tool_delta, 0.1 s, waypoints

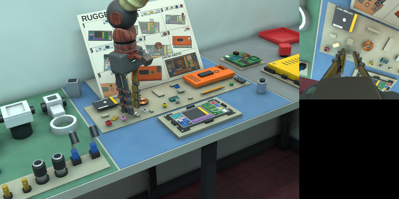R -85 505 886, 1 100 0, 65 -1 76, 27. Camera 545, -3 48 87, 100 6 0

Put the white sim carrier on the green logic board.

R500500511500500501500
